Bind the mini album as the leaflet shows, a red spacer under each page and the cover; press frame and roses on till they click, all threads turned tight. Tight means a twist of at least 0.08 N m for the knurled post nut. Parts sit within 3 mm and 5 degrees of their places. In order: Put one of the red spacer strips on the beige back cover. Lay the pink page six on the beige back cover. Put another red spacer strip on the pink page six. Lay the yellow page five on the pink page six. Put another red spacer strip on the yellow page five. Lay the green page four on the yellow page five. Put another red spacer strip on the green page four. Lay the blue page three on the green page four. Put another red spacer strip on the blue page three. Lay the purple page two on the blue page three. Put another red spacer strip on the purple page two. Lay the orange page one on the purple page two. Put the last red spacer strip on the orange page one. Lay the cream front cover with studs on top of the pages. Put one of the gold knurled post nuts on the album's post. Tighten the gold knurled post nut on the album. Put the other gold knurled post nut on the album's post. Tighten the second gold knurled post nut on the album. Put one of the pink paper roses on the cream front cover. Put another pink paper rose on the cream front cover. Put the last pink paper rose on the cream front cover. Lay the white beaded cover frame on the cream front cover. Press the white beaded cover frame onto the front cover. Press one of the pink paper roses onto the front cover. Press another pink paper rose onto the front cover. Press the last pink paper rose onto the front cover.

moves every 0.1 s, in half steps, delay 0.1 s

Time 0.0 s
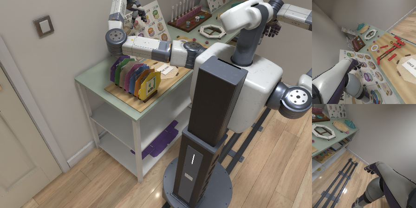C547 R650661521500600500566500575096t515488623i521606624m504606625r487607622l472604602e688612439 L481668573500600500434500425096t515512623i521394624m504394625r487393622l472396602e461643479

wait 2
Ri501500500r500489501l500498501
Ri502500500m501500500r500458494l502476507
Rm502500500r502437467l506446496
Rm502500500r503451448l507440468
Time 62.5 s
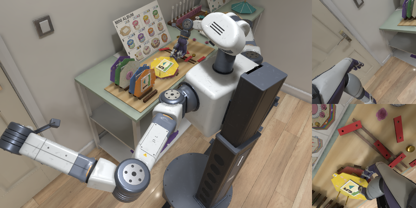C547 R533716556441539429526592529017t515531624i523563625m506563626r490541561l479539556e628662545 L399677360500600500557500418096t515512623i521394624m504394625r487393622l472396602e485653319

R500502498505500497500r500500502l500500502
R500504498510500491500r500500502
R498508499517500486500r500500502
R495510497524500480500r500500502l500501501e481472505
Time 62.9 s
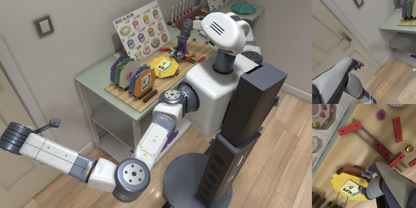C547 R533717556442543431528590532017t515531624i524563626m506563625r490541563l479538559e628661545 L399677360500600500557500418096t515512623i521394624m504394625r487393622l472396602e485653319

R495512495529500477500e476464504
R497510497529500477500r500500501
R502512501528502477500
R508506508523500482500
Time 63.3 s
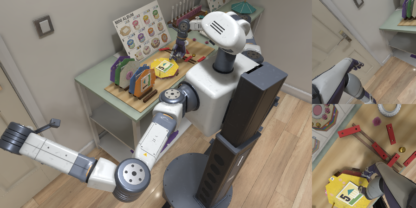C547 R532720556451564441541577549017t515531624i524563626m506563625r490541565l478539560e623654545 L399677360500600500557500418096t515512623i521394624m504394625r487393622l472396602e485653319

R514504517515500486500
R520494522512500489500
R520482524514500489500
R520470522519500485500
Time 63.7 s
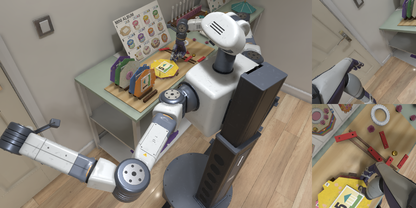C547 R535720559457575449548567557017t515531624i524563626m506563625r490541566l478539560e623652545 L399677360500600500557500418096t515512623i521394624m504394625r487393622l472396602e485653319

R517462519520500481500
R511462514519500483500
R508472508515500486500
R505484505
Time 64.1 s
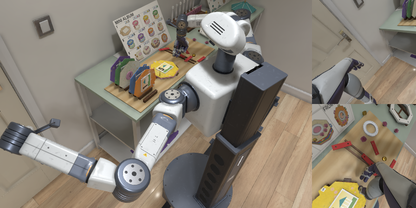C547 R539714563466585459555553565017t515531624i524563626m506563625r490541566l478539560e621646545 L399677360500600500557500418096t515512623i521394624m504394625r487393622l472396602e485653319

R503494503503500497500
hold
R500500500
hold
Rt500494500i500506500m500506500
R502500500501500498500t500482500i500518500m500518500
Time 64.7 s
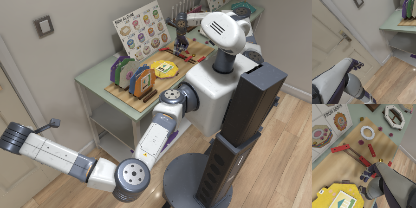C547 R539713564468587462556550566017t515531624i524563626m506563625r490541566l478539560e621646545 L399677360500600500557500418096t515512623i521394624m504394625r487393622l472396602e485653319

R507500503503500497500t500475500i500525500m500525500
R515500503509500494500m500519500
R522500505512500491500
R528500504513500487500
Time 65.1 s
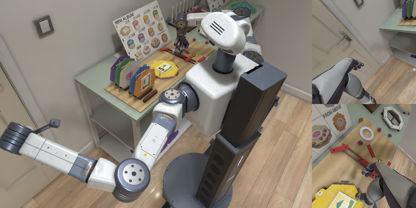C547 R541713564469588464557547567063t515508624i524586626m507586625r490541566l478539560e621645545 L399677360500600500557500418096t515512623i521394624m504394625r487393622l472396602e485653319

R530500505515500486500e505484497
R530500505515500486500
R532500507517500486500
R532500507517500486500
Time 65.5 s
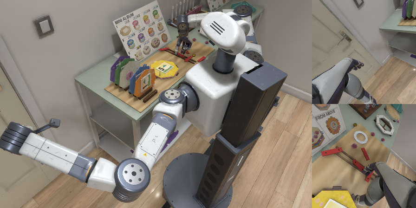C547 R547713566478594474561534572069t515505624i524589626m507589625r490541566l478539560e623642544 L399677360500600500557500418096t515512623i521394624m504394625r487393622l472396602e485652319

R530500507517500486500
R530500507515500486500
R530502505515500486500
R532502505517500486500
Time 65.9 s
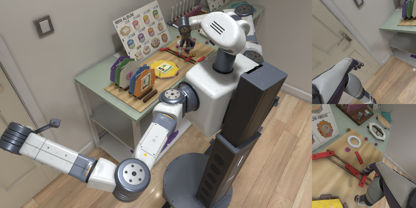C547 R554713568487598485563520575069t515505624i524589626m507589625r490541566l478539560e624641544 L399677360500600500557500418096t515512623i521394624m504394625r487393622l472396602e485652319

R530502505517500486500
R528500506515500486500
R526500504513500487500
R519500504510500489500
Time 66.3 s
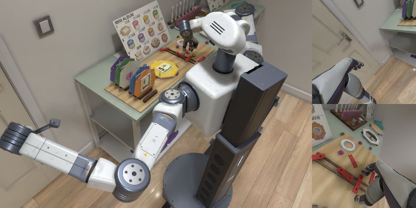C547 R560713569496600496564505576069t515505624i524589626m507589625r490541566l478539560e624640543 L399677360500600500557500418096t515512623i521394624m504394625r487393622l472396602e485652319

R513500503
R507500503503500497500e500492498
hold
hold
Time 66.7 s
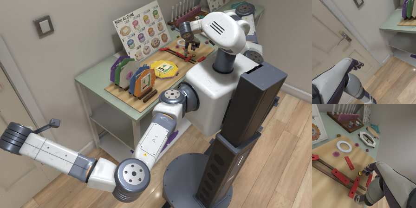C547 R563713570500600500565500576069t515505624i524589626m507589625r490541566l478539560e625640543 L399677360500600500557500418096t515512623i521394624m504394625r487393622l472396602e485653319

hold
hold
hold
R500510500
R500518498
